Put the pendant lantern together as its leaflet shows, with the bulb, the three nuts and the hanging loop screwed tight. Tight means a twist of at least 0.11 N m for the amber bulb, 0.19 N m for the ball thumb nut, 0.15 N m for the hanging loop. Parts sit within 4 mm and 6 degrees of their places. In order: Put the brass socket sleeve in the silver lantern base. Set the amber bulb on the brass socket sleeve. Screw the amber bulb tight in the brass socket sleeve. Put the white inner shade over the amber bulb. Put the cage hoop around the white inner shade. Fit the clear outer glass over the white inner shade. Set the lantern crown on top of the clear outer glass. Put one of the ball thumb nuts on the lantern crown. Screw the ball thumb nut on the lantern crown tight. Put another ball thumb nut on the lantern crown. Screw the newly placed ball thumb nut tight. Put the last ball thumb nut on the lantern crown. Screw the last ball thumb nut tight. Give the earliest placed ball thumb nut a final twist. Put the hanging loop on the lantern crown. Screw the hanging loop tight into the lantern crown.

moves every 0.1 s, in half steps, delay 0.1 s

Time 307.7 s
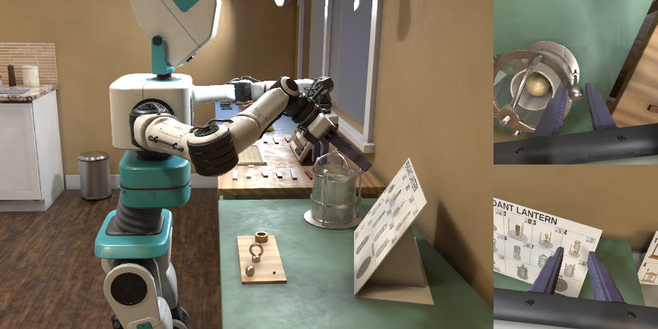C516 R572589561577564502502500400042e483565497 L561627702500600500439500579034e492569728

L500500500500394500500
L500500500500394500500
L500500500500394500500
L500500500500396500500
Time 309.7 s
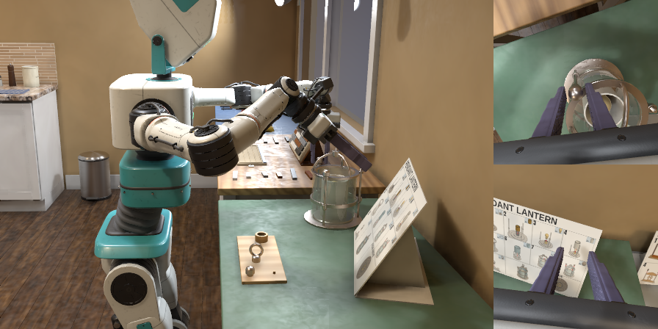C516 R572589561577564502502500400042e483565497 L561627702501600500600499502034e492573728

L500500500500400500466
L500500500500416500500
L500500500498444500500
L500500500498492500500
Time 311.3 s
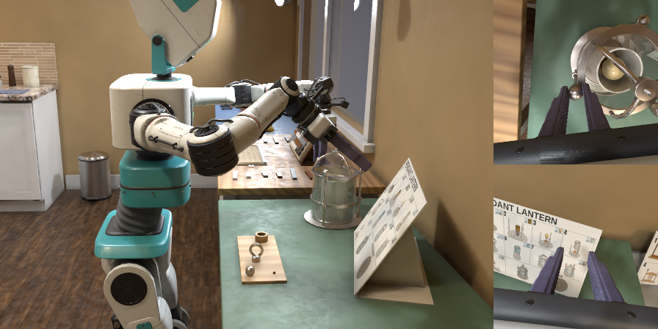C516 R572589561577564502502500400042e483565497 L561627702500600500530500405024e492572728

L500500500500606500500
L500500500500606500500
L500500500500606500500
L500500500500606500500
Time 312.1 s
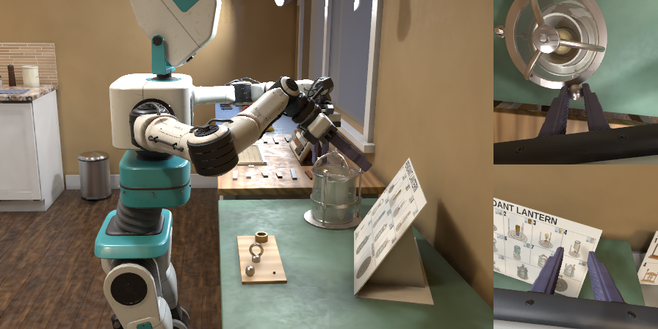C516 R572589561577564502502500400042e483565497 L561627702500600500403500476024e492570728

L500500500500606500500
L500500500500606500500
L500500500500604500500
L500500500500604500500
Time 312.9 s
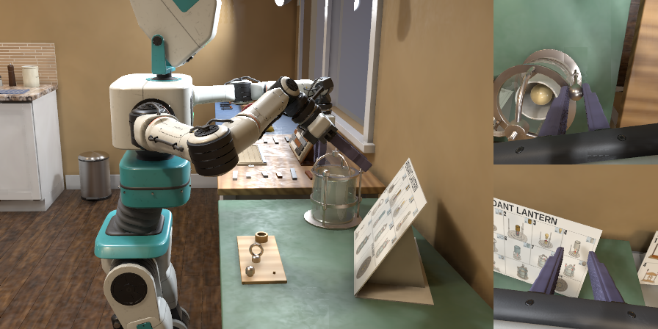C516 R572589561577564502502500400042e483565497 L561627702500600500481500598024e491569728

L500500500500560500500
L500500500500532500500
hold
hold
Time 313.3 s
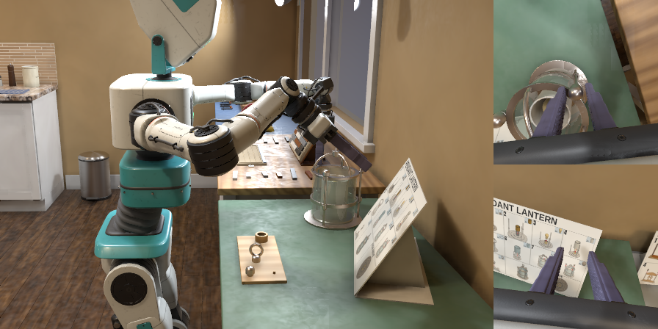C516 R572589561577564502502500400042e483565497 L561627702500600500519500598034e491569729

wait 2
L500500500500478500500
L500500500500450500500
L500500500500424500500
L500500500500406500500
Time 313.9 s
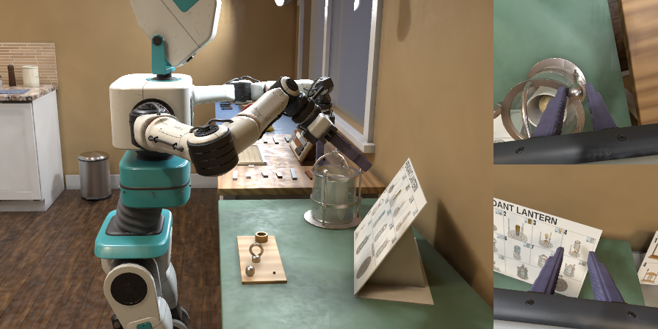C516 R572589561577564502502500400042e483565497 L561627702500600500501500600034e491569729

L500500500500396500500
L500500500500394500500
L500500500500394500500
L500502500500394500500
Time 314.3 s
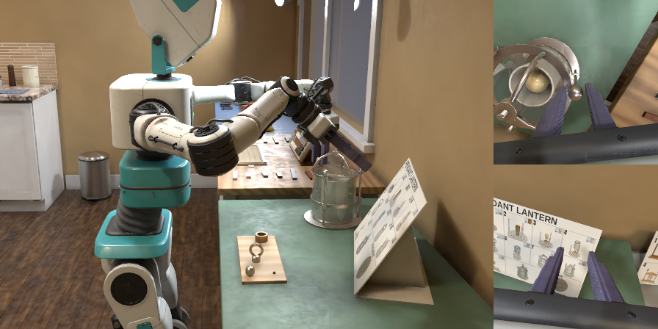C516 R572589561577564502502500400042e483565497 L561627702500600500431500572034e492569728

L500502500500394500500
L500500500500396500500
L498500500500396500500
L498500500500394500500
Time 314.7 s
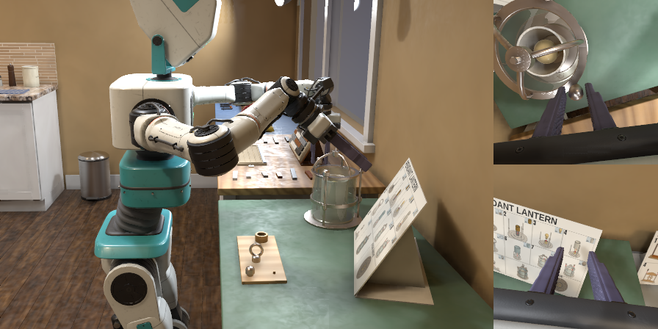C516 R572589561577564502502500400042e483565497 L561627702500600500400500500034e492570728

L500500500500394500500
L502500500500394500500
L500500500500394498500
L500500500500394498500
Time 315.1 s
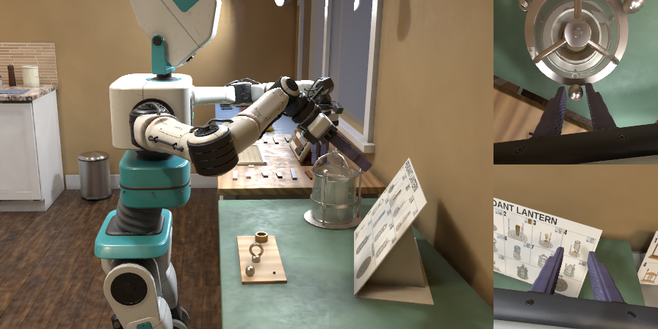C516 R572589561577564502502500400042e483565497 L561627702499600500432499427034e492571728

L500500500500396500500
L500500500500396500500
L500500498500394500500e502494500
L500500500500394500500
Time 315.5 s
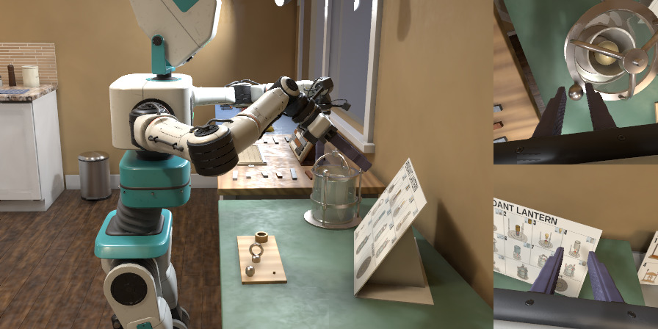C516 R572589561577564502502500400042e483565497 L561627702500600500506500400034e492572728

L500500500500394500500
L500500500500394500500
L500500500500394500500
L500500500500394500500
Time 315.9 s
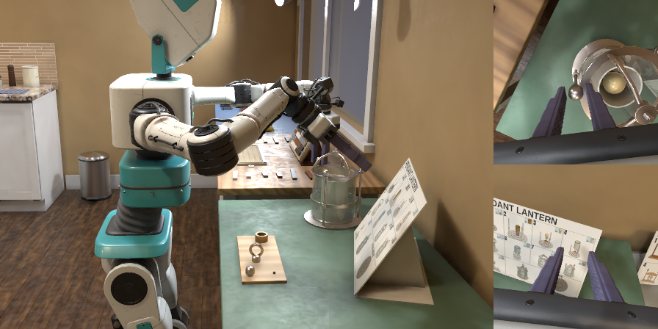C516 R572589561577564502502500400042e483565497 L561627702500600500577500436034e492571728

L500500500500396500500
L500500500500396500500
L500500500500394500500
L500500500500398500466
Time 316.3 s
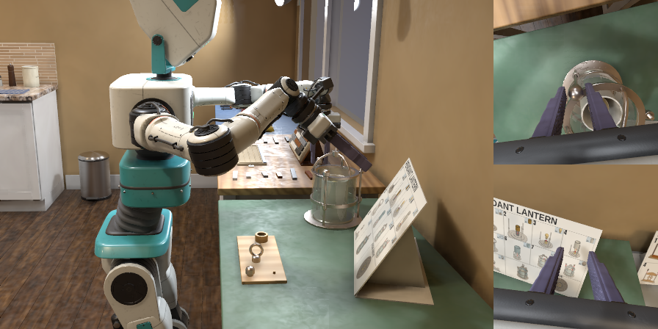C516 R572589561577564502502500400042e483565497 L561627702500600500599500512034e492573728

L500500500500416500500
L500500500500444500500
L500500500500492502500
L500500500500538502500
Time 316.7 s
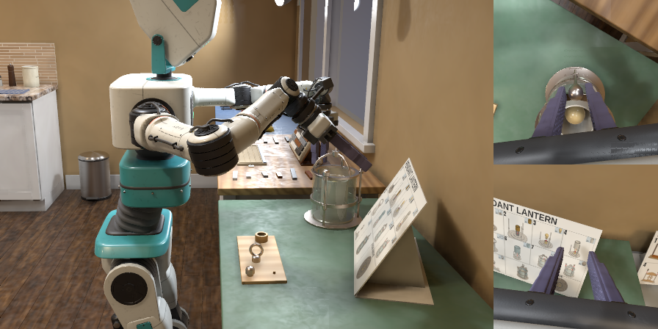C516 R572589561577564502502500400042e483565497 L561627702501600500574499568034e492573728

L500500500500574500500
L500500500500598500500
L500500500500606500500
L500500500500606500500
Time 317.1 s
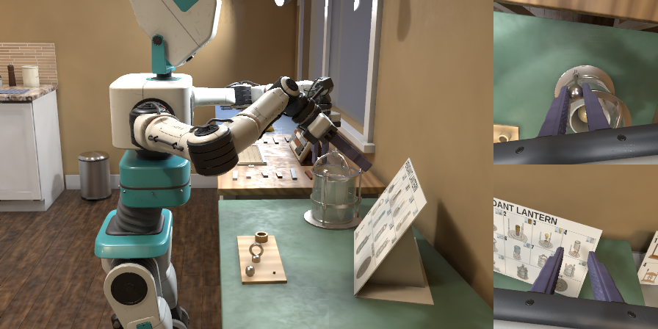C516 R572589561577564502502500400042e483565497 L561627702500600500597500524024e492573728

L500500500500606500500
L500500500500608500500
L500500500500608500500
L500500500500608500500
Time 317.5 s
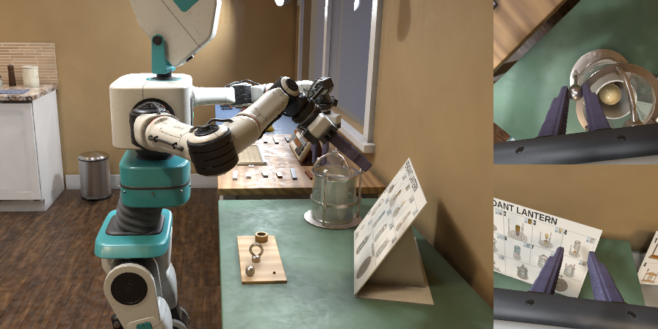C516 R572589561577564502502500400042e483565497 L561627702500600500584500445024e492572728

L500500500500606500500
L500500500500606500500
L500500500500608500500
L500500500500608500500
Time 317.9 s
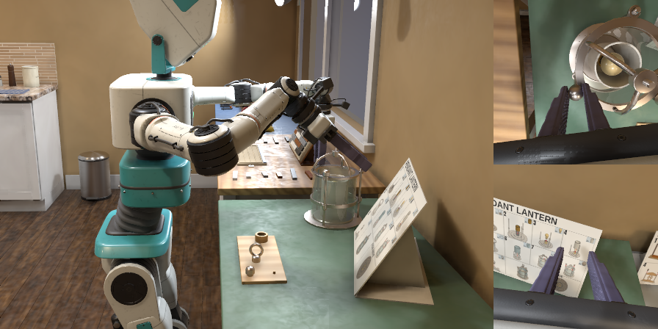C516 R572589561577564502502500400042e483565497 L561627702500600500517500401024e491571728

L500500500500606500500
L500500500500606500500
L500500500500608500500
L500500500500608500500
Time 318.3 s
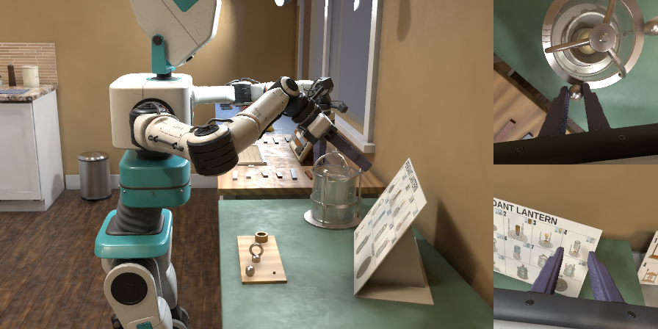C516 R572589561577564502502500400042e483565497 L561627702500600500439500421024e491570728

L500500500500608500500
L500500500500606500500
L500500500500606500500
L500500500500608500500
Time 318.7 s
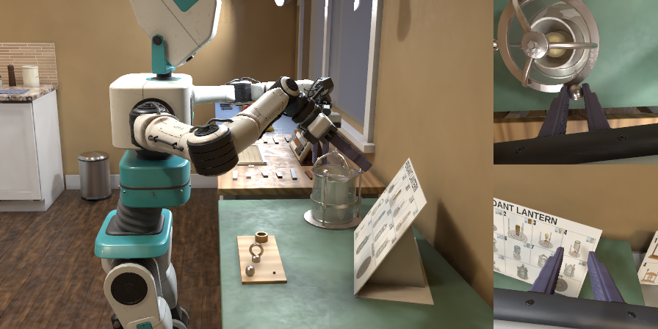C516 R572589561577564502502500400042e483565497 L561627702500600500400500491024e492570728

L500500500500608500500
L500500500500608500500
L500500500500608500500
L500500500500606500500
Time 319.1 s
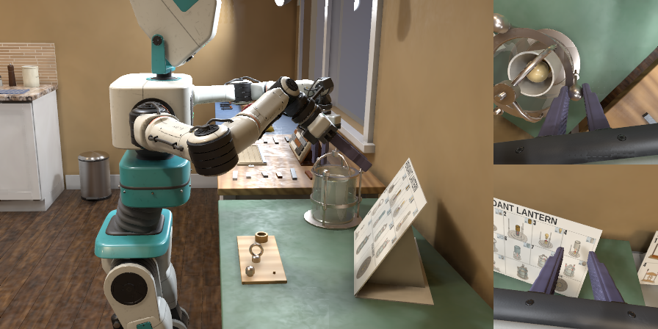C516 R572589561577564502502500400042e483565497 L561627702500600500426500567024e492569728

L500500500500596500500
L500500500500580500500
L500500500502562500500
L500500500502544500500
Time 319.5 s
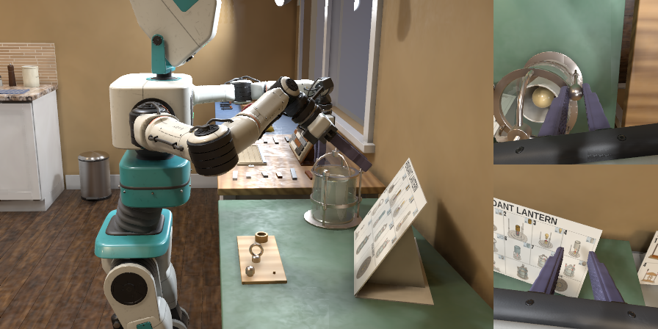C516 R572589561577564502502500400042e483565497 L561627702500600500486500599024e492569728

L500500500500528500500
L500500500500520500500
L500500500500516500500
L498500500500512500500
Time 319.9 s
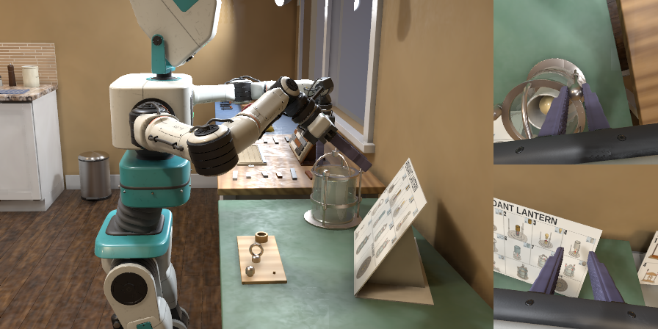C516 R572589561577564502502500400042e483565497 L561627702500600500510500599024e492568728

L498500500500512500500
L498500500500512500500
hold
L500500500
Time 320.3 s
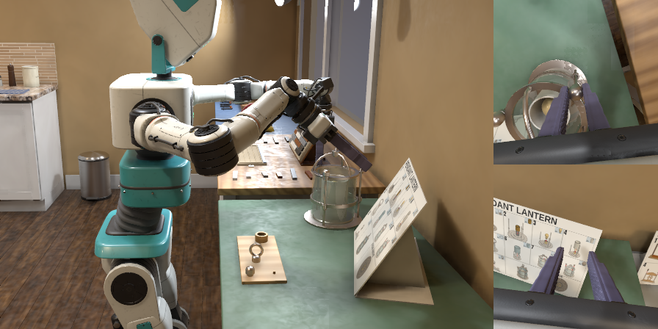C516 R572589561577564502502500400042e483565497 L561627702500600500518500598024e491568729

hold
hold
L500500500500502500510
hold
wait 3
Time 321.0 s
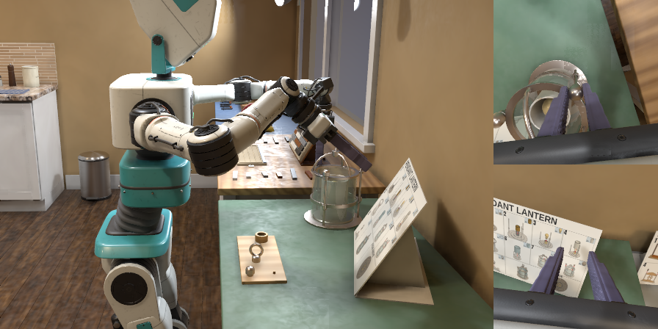C516 R572589561577564502502500400042e483565497 L561627702500600500518500598034e491568729

hold
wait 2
L500482500
L500464500500494500500
L500456500501470492500
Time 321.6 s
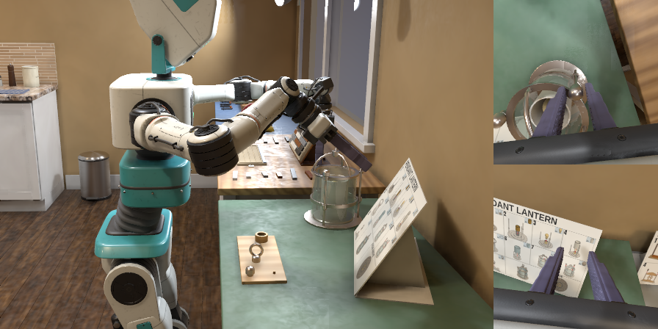C516 R572589561577564502502500400042e483565497 L561626702500600500519500598034e491568729

L498458502500442486500
L496466504498426482500
L498474504493420479500
L498476504492420479500
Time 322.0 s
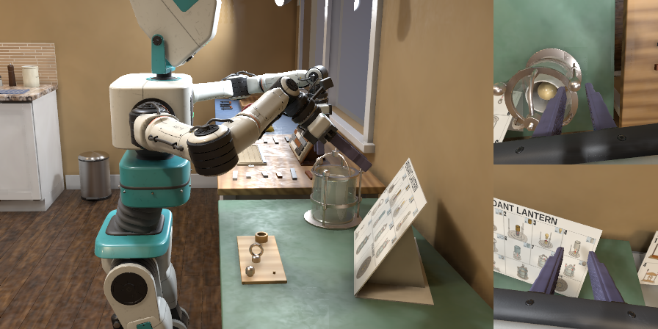C516 R572589561577564502502500400042e483565497 L561617703509600502481500598034e488565733

L496478502488420479500
L498478502485420478500
L498476504483420478500
L498476502479422476500
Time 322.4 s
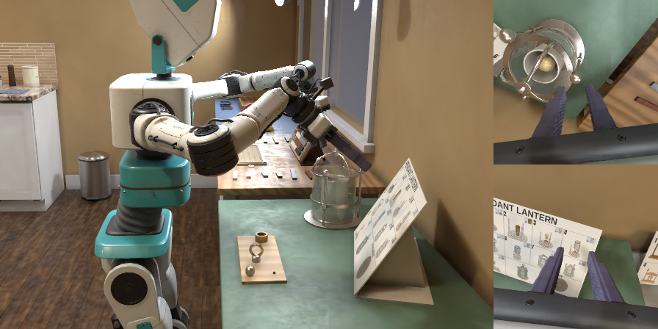C516 R572589561577564502502500400042e483565497 L560612703525597504429515568034e482565739

L498478502475424477500
L496476504473424477500
L496476504471426475500
L498476502467428474500
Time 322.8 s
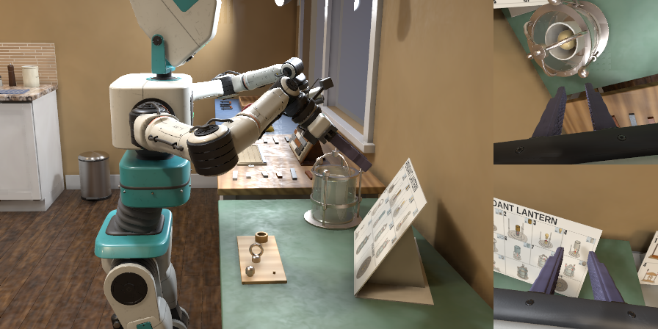C516 R572589561577564502502500400042e483565497 L560606704539592507408538513034e477566743

L498476502463428474500
L496474504461430474500
L496474502461432474500e478500515
L498476502457434473500
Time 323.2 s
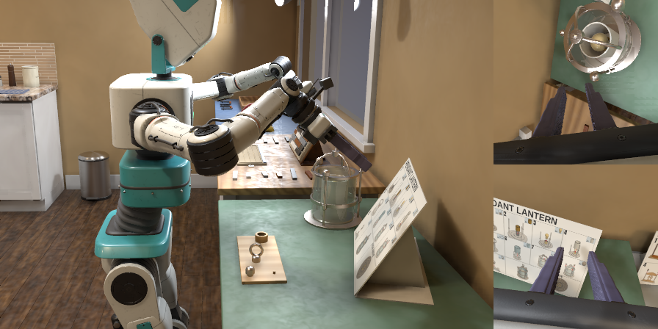C516 R572589561577564502502500400042e483565497 L559600705553584508427550453034e471568747

L498474502455434473500
L496474502451436474500
L496474504450440472500
L496476504450446472500
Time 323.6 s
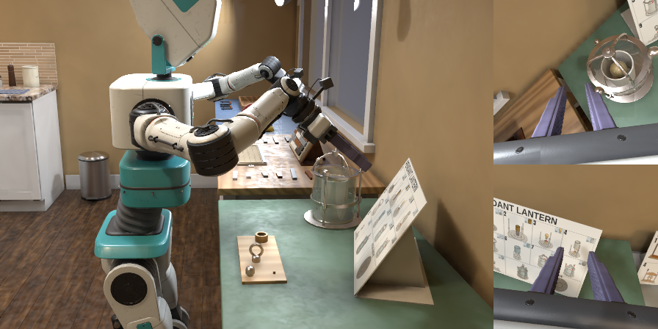C516 R572589561577564502502500400042e483565497 L559595705565575510472537411034e466569750

L496478502453452475500
L498484500464464482500
L500490502477478489500
L500494502489490493500
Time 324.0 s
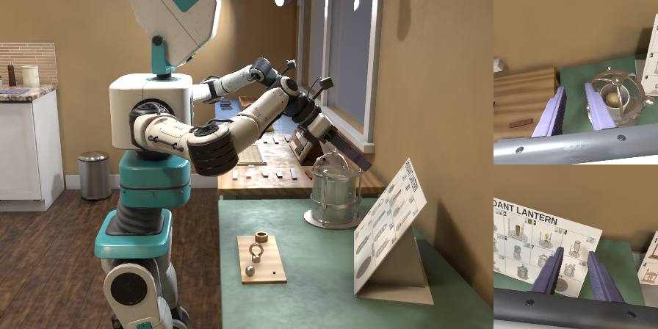C516 R572589561577564502502500400042e483565497 L558590706574566512511505401034e462572752

L500500500498496498500
hold
hold
hold
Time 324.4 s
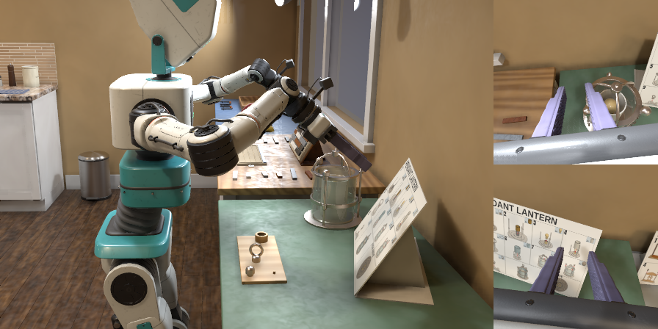C516 R572589561577564502502500400042e483565497 L558589706576564512516500401034e462572752

B500500494
B500500484
B500500473
R499500496 L499500496 B500500463
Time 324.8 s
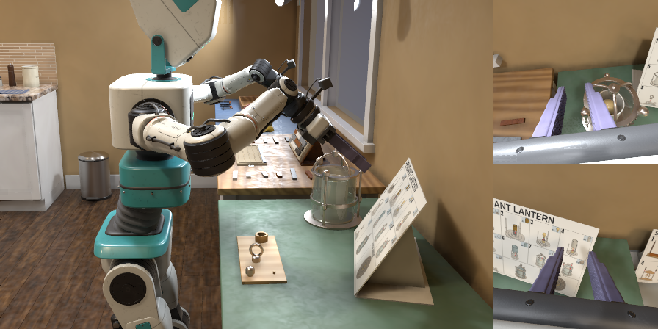C516 R570589558577564500500500400042e481565496 L560589703576564511514500401034e465572751

B500500454
B501500445
L502498500 B501500438
R499502498 B501500432
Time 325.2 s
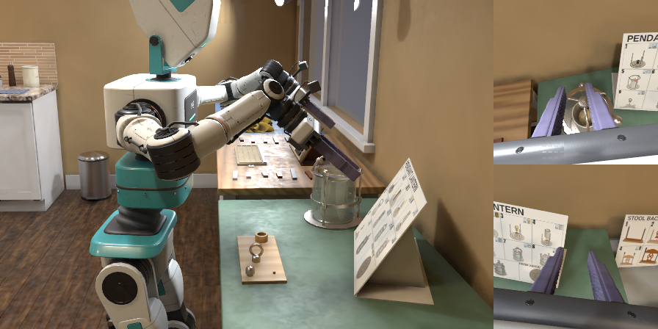C516 R560589538576564489486500401042e463565489 L570589683577564500500500400034e483572744

L499500498 B501500427
B501500424
B501500424
L500500500 B501500425
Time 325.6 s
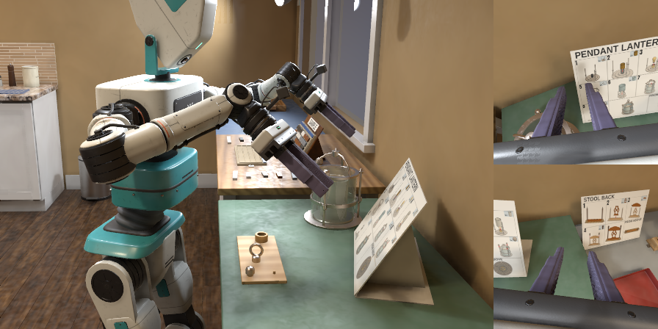C516 R539589509572564473464500407042e432565483 L581589648575564483478500403034e510572727

B500500426
B500500429
B501500435
B501500442
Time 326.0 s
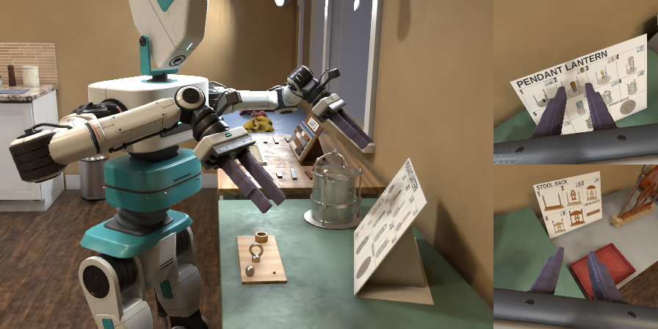C516 R510589485564564457444500417042e401565484 L583589611569564467456501410034e532572704

L501500501 B501500450
B500500459
R502498501 L500500503 B500500469
L500500503 B500500479
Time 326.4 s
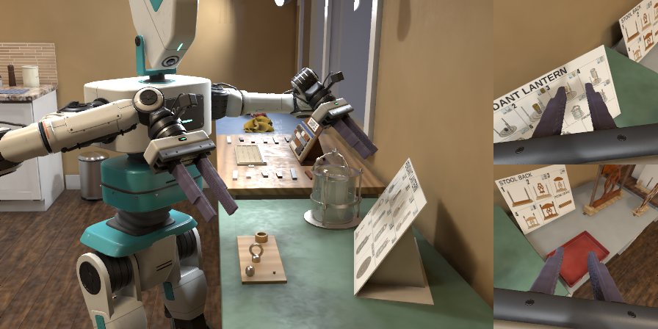C516 R488589473556564448432500427042e380565490 L580589586563564456442501418034e544572686

B500500490
R503500500 L500500503
R502500501 L500500503
hold
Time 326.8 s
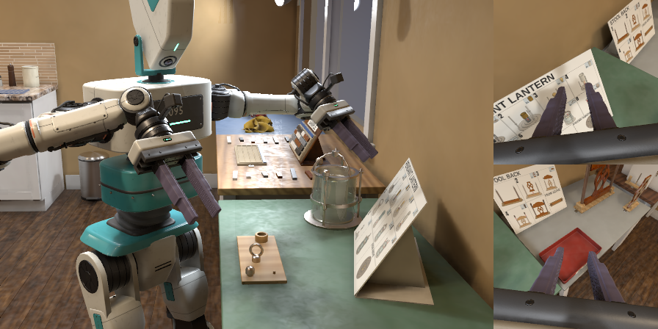C516 R482589471554564445429500430042e375565491 L579589580561564454439501421034e547572681

hold
hold
E512500
E537500
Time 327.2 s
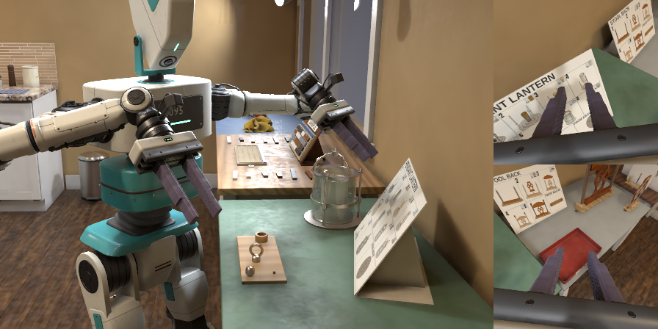C516 R482589471554564445429500430042e375565491 L579589581561564454439501421034e546572682

E570500
E601500
E621500
E627500
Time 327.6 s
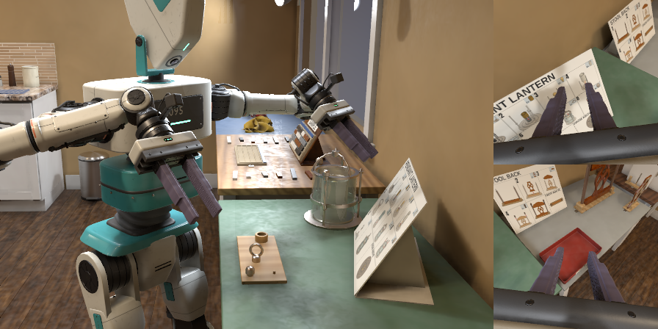C516 R482589471554564445429500430042e375565491 L579589581561564454439501421034e546572682

E616500
E590500
E554500
hold
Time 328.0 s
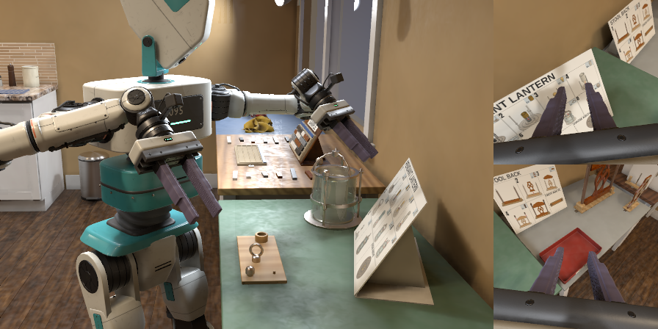C516 R482589471554564445429500430042e375565491 L579589581561564454439501421034e546572682

hold
hold
hold
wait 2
L486514499506502502512
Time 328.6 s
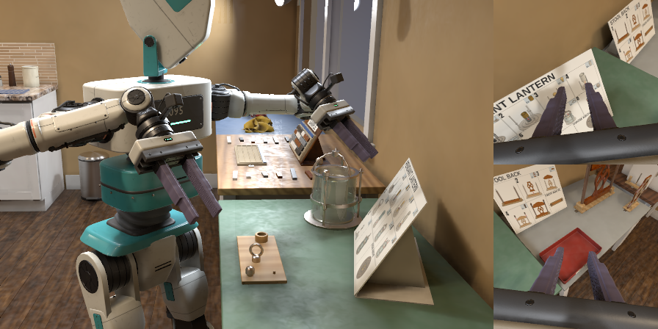C516 R482589471554564445429500430042e375565491 L579589580561564454439501421034e546572682

L468528496512506503500
L449546492519512507500
L433560493525516510500
L423570492529518510500
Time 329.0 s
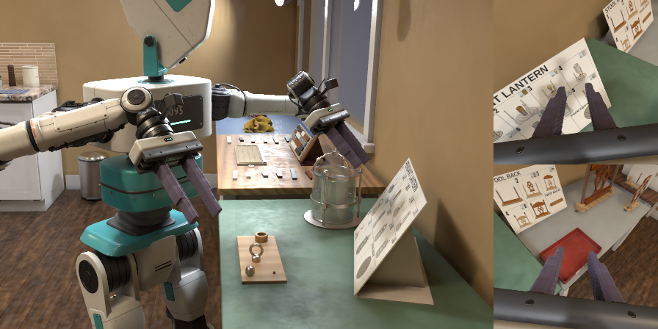C516 R482589471554564445429500430042e375565491 L572595580557570456435505424040e547573679

L417574490531520512500
L417574490529520514500
L417574490529522514500
L415574492527524514500
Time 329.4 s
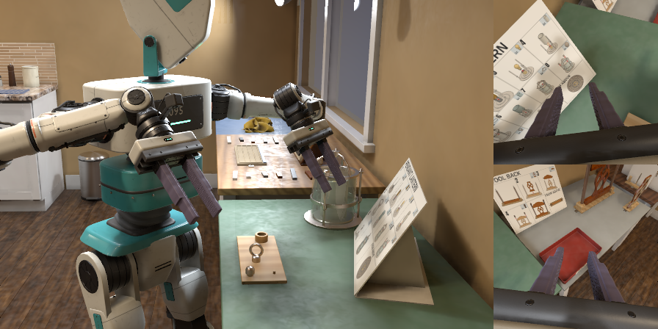C516 R482589471554564445429500430042e375565491 L554611578545583466424515437046e549576668

L415572492525522516500
L415572492525524516500
L417572490525524516500e496520444
L417570490523524518500
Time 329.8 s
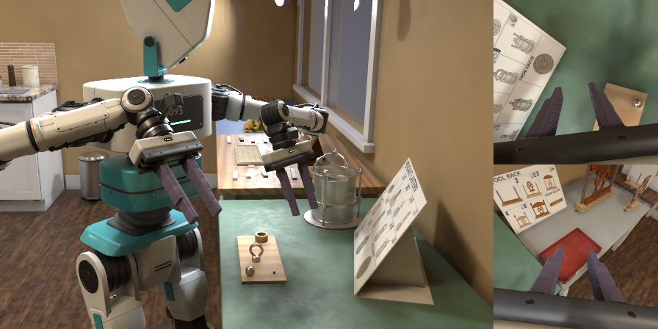C516 R482589471554564445429500430042e375565491 L535628576530593477412517456046e549582656

L415570492521526518500
L415570492520526521500
L417568492520526521500
L421566492517524519500
